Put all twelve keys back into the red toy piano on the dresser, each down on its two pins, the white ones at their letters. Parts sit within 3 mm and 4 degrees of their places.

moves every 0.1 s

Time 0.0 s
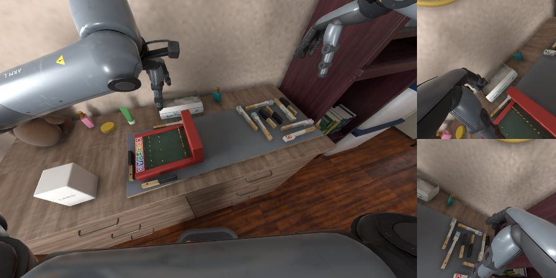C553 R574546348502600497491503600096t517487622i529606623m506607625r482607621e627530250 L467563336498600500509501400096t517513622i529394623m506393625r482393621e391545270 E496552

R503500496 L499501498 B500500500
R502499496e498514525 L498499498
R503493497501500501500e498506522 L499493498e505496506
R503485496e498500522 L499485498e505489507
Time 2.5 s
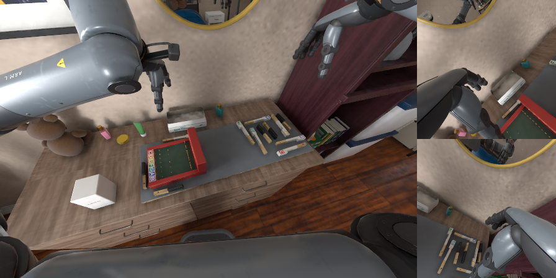C553 R573547348502600497490503600096t517487622i529606623m506607625r482607621e626529248 L467563335498600500509501400096t517513622i529394623m506393625r482393621e391546269 E496552

B499500536
R502499495 B499500542
L499500498 B499500549
R503500496 B499500555
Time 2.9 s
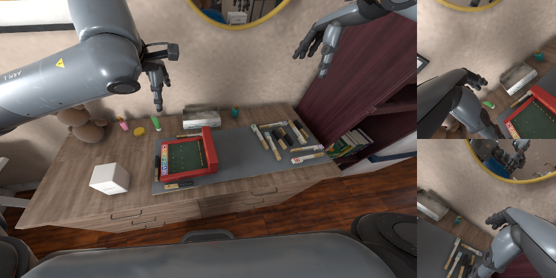C553 R573547348502600498491503600096t517487622i529606623m506607625r482607621e626529249 L467563335498600500509501400096t517513622i529394623m506393625r482393621e391546269 E496552

B499500561
B499500565
B499500569
B498500574
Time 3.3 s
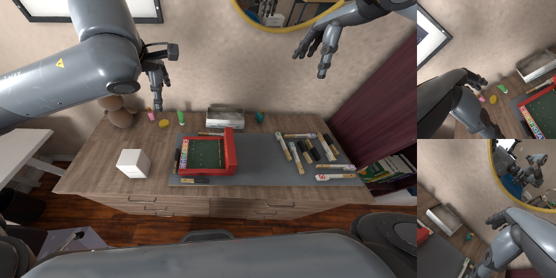C553 R573547348502600497491503600096t517487622i529606623m506607625r482607621e627529249 L467563335498600500509501400096t517513622i529394623m506393625r482393621e391546268 E496552

L499499497 B498500578
R503500495 B498500581
B498500582
B498501584
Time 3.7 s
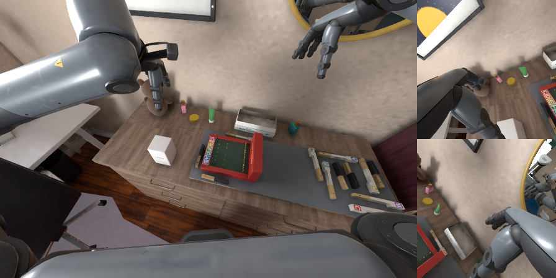C553 R573547348502600497490503600096t517487622i529606623m506607625r482607621e626530249 L466563335498600500509501400096t517513622i529394623m506393625r482393621e391546268 E496552

B498501584
B498501584
B497501583
B497501582
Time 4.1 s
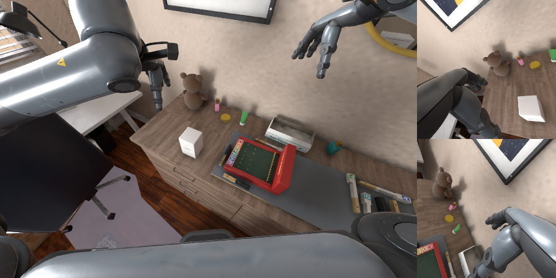C553 R573547349502600498491503600096t517487622i529606623m506607625r482607621e625531257 L466563336498600501509501400096t517513622i529394623m506393625r482393621e390546268 E496552

R502502507 L501502507 B497501583
R491510520498499500500 L494510517499499500500 B496501588
R477510527 B498501579
B500501570
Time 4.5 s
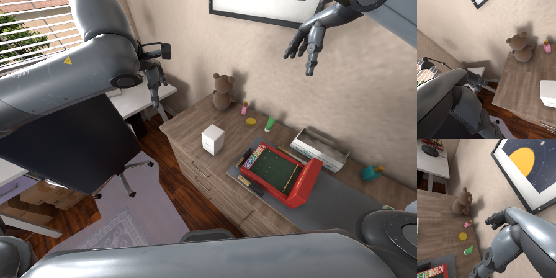C552 R567549355501600498491502600096t517487622i529606623m506607625r482607621e613538269 L459564342496600501509501400096t517513622i529394623m506393625r482393621e378548273 E496552

R482496498 B500501564
B498501558
R493492483 B498501552
L499497489 B498501546
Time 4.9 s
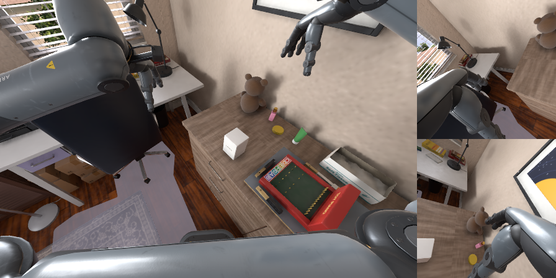C553 R564547352503600498490502600096t517487622i529606623m506607625r482607621e615537268 L457564339497600501509501400096t517513622i529394623m506393625r482393621e378547268 E496552

R501502505 B498501539
L499507513498500499500 B499501532
R499508516498500501500 L498507513 B500501526
B500501518
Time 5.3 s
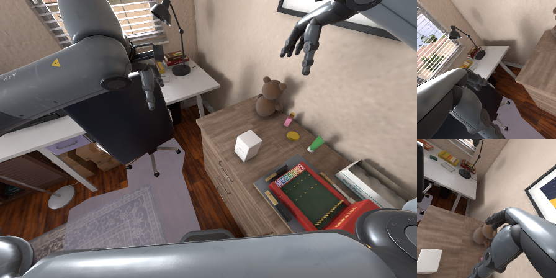C553 R564548353502600498490502599096t517487622i529606623m506607625r482607621e614538269 L457564341497600501509501400096t517513622i529394623m506393625r482393621e378547269 E496552

R497499498 L497500496 B499501510
R496497495 B496501503
B487501501
B472501501
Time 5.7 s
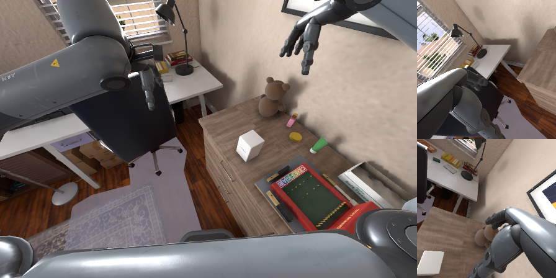C553 R564547353502600498490502599096t517487622i529606623m506607625r482607621e614538270 L457564341497600501509501400096t517513622i529394623m506393625r482393621e378548269 E496552

B460501506
B456500511
L495498493 B462500511
B476500509
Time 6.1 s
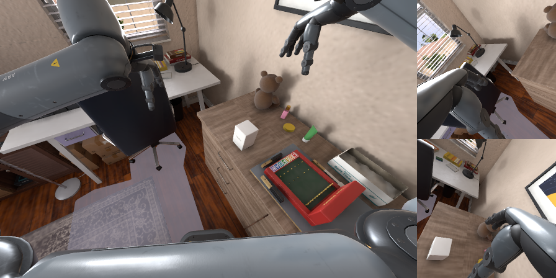C552 R563547354502600499490501600096t517487622i529606623m506607625r482607621e613538273 L457563341497600502509502400096t517513622i529394623m506393625r482393621e377548272 E496552

B492500506
B500500497
B502500478
R507507510 L506504508 B501500459
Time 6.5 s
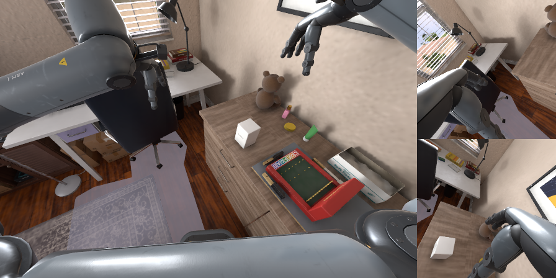C552 R566548355503600498490502599096t517487622i529606623m506607625r482607621e618538271 L460564342498600501509501400096t517513622i529394623m506393625r482393621e383548272 E496552

L506499497 B500500446
R499497493 B499500438
R490495493500500500500 B499500433
B501500424
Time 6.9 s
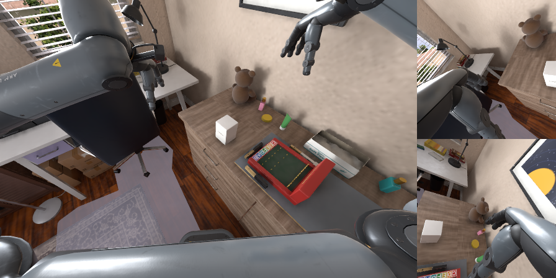C552 R564547353501600499490502600096t517487622i529606623m506607625r482607621e612538270 L457563341497600501509501400096t517513622i529394623m506393625r482393621e376548271 E496552

L492504503 B503500418
L500505507499501499500 B503500416
R505507509 L504503507 B502500418
B500500425
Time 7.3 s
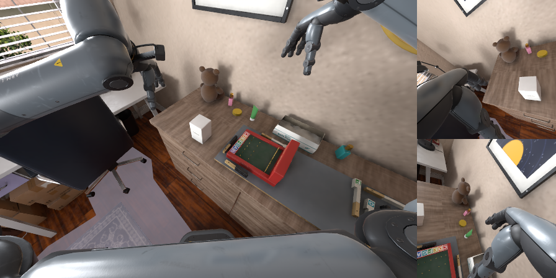C553 R565548353502600498491502600096t517487622i529606623m506607625r482607621e614537269 L458564341498600501508501400096t517513622i529394623m506393625r482393621e378548270 E496552

B499500434
B499500445
R489498499 L489501497 B500500457
L492503501 B500500469
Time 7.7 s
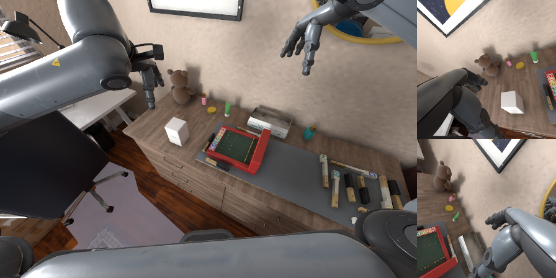C552 R564547353502600499490501600096t517487622i529606623m506607625r482607621e614538271 L458563341497600501508501400096t517513622i529394623m506393625r482393621e378548271 E496552

R497504508 L496504504499499499500 B500500480
R498504507
L497502501
hold
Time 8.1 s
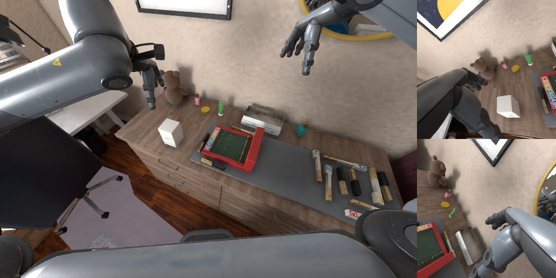C553 R564548354502600498490502600096t517487622i529606623m506607625r482607621e614538270 L458564341497600500509501400096t517513622i529394623m506393625r482393621e378548270 E496552

L496501499
hold
hold
hold
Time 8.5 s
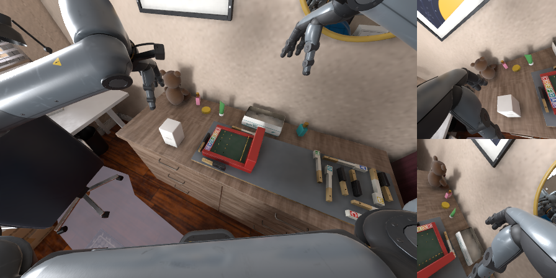C552 R565548354502600498490502600096t517487622i529606623m506607625r482607621e614538270 L458564341497600501509501400096t517513622i529394623m506393625r482393621e378548271 E496552

hold
hold
hold
L497501499500500500500 E497500
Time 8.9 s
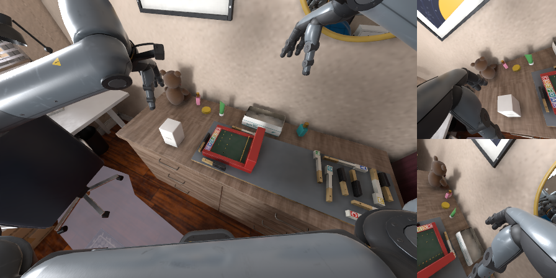C552 R564547354502600498490502600096t517487622i529606623m506607625r482607621e614538270 L458564341497600501509501400096t517513622i529394623m506393625r482393621e379548270 E496552

E478500
E448500
E416500
E396500
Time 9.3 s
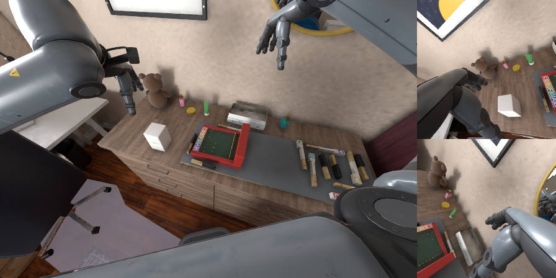C553 R541547362502600498473502596096t517487622i529606623m506607625r482607621e605538289 L439563331496600500526501404096t517513622i529394623m506393625r482393621e373547248 E486552

E396500
E416499
hold
hold
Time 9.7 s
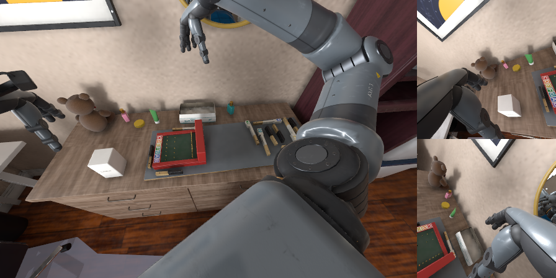C553 R487547366502600499439502579096t517487622i529606623m506607625r482607621e574537322 L405563298497600499561501421096t517513622i529394623m506393625r482393621e375547197 E464552

hold
hold
hold
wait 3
Rr500497501
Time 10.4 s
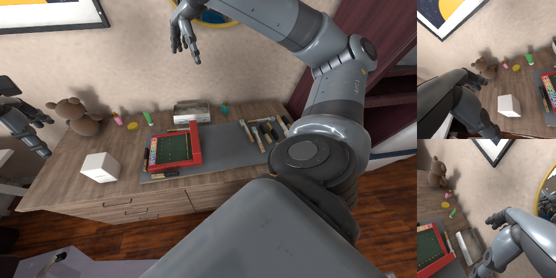C553 R484547366502600499437502577096t517487622i529606623m506607625r482607621e572537324 L403563296497600499563501422096t517513622i529394623m506393625r482393621e375547193 E462552

Rr502477499
Rr505443481
Rr504440456
Rr502462451
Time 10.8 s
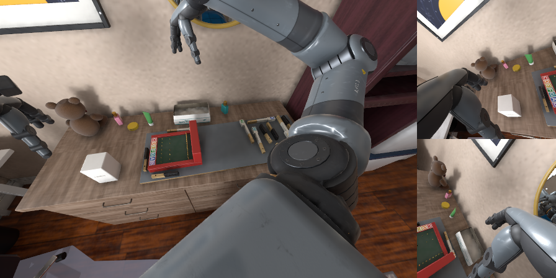C553 R484547366502600499437502577096t517487622i529606623m506607625r487544591e572537324 L403563296497600499563501422096t517513622i529394623m506393625r482393621e375547193 E462552

hold
Rr500499489
Rr500500495
Rr500501496
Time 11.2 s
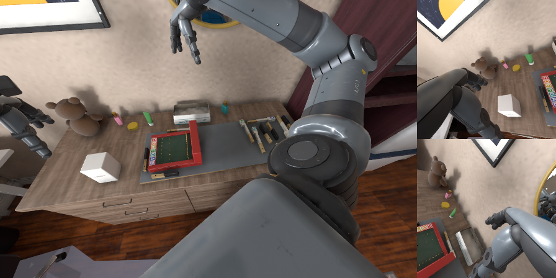C553 R484547366502600499437502577096t517487622i529606623m506607625r487540569e572537324 L403563296497600499563501422096t517513622i529394623m506393625r482393621e375547193 E462552

Re515502490
Re511513495
R496501501e509518497
Rt500501500i500499500m500499500e507520498 Lt500499500i500501500m500501500r500501500
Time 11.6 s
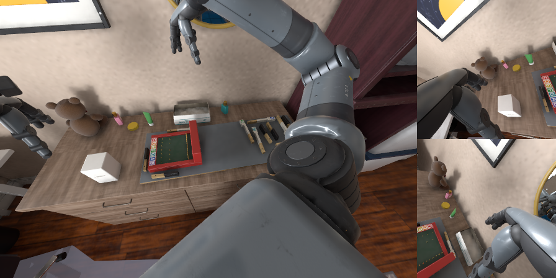C553 R484547365502600499436502577096t517487622i529606623m506607625r487541567e569543326 L403563296497600499563501422096t517513622i529394623m506393625r482393621e375547193 E462552

R499504500t500506502i499494501m500493500 L495502496t500494502i499506501m500507500r501507500
R503508499500501500500t500512502i499489501m500488500e522509487 L492502493500499499500t500489502i499511501m500512500r501512500
R511515497500502500500t500514501i499486501m500488500e534509479 L487505486501497499500t500486501i499514501m500512500r501512500
R518523495500503500500t500511500i499488500m500488500e541514473 L482509479501495499500t500487500i499512500m500512500r501512500
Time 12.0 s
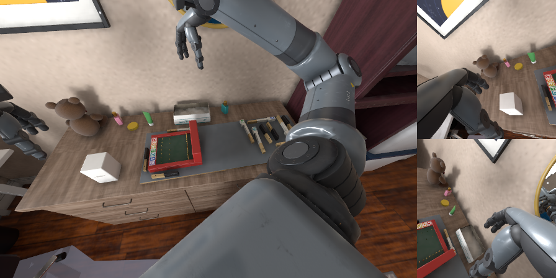C553 R489553365502600499438502579077t517500624i528592625m506595625r487541567e572547324 L400564292497600499565501424076t517500624i528408625m506406625r483406621e376547189 E462552

R525527492500503500500t500509499i499489500m500488500 L476516471500494498500t500491499i499511500m500512500r501512500
R535530491500504499500t500511500i499489500m500488500 L470523465500494498500t500490500i499511500m500512500r501512500
R542532492500505499500t500514500i499488500m500488500 L466529462500494498500t500487500i499512500m500512500r501512500e506492475
R544534494500506499500t500512500i499488500m500488500 L466532461500493499500t500487500i499512500m500512500r501512500e509487474
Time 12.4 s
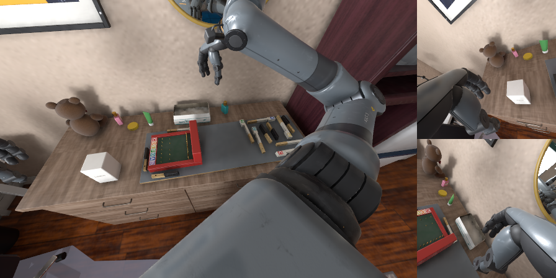C553 R503564362501600500442501582052t517512624i527580625m506581625r487541567e587557313 L390572280498600499571500429052t517488624i527420625m506419625r484419621e381542170 E462552

R539531496500505499500t500510500i499488500m500488500 L471530466500494499500t500490500i499512500m500512500r501512500
R532526496499504499500t500509500i499495500m500489500 L477524473501496498500t500491500i499505500m500507500r500505500e504500491
R526522496499504499500t500508500i499495500m500495500 L480521476502497498500t500493500i500505500m500505500r500505500e501508494
R522520496499503499500t500503500m500497500 L481519477502497498500t500497500m500504500r500503500e502503495
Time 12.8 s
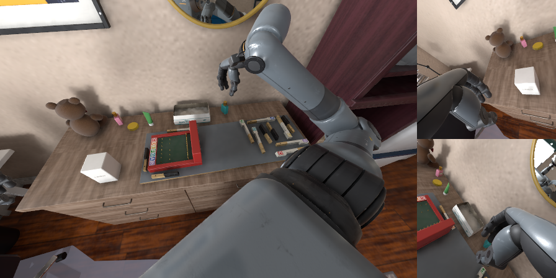C553 R519575360501600500448501585029t517524624i526570625m506568625r487541567e593575301 L380582268499600498575500434030t517476624i526430625m506430625r485429621e390530156 E462552

R518517496499503499500i500499500 L485517479502498498500m500501500r500503500
R516514497t500505499i500496499m500496499r500500499 L488515481502499499500t500489497i499507498m500504499
R515513498500502499500t500501500i500499500m500499500r500499500 L499520489501502497500t500498500i500501500m500501500
R514514498t500504499i500497499m500498499 L496525488498502498500i500499500e469582496
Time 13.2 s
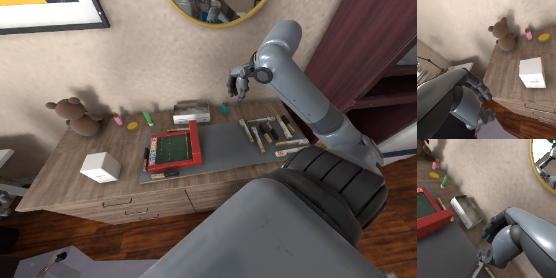C553 R529582359501600499451501587023t517527623i525566625m506566624r487540567e595582293 L376590263499600496577498436020t517471623i525435624m506434624r486432621e395520154 E462552

R516516497500502499500t499500500i500501500m500501500 L488524479500499497500e475603484
R525523494500503500500 L467525452502491497500e503583468
R536528490500504500500t500499501e502526449 L465517454505492501500
R544532490500505500500 L471518464504494502500
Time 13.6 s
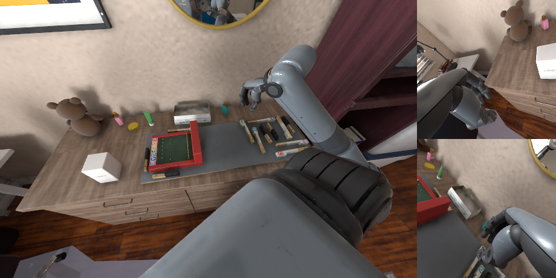C553 R543593357501600500456501590023t517527624i525567624m506566624r487540567e598591278 L364600248500600501583501445023t517473624i525433625m506433625r486432621e399560142 E462552

R545535494500505500500e493525454 L475526470501495501500
R543536497500505499500e491520457 L472532470499495500500
R540535496500505499500 L470533469499495499500e509502492
R540533492500505500500 L473531471500495499500
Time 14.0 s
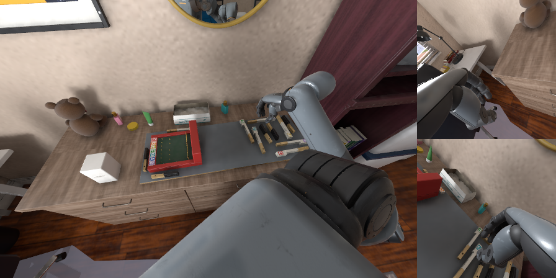C553 R563608354501600500463501593023t517527624i525567624m506566624r487540567e595599256 L353612233500600501587500451023t517473624i525433625m506433625r486432621e407567133 E462552

R542532490500505500500 L480526475500495500500
R544533491500505499500 L487519485500497500500
R544535493500504499500 L492512493500498500500
R542535494500504500500 L496506498
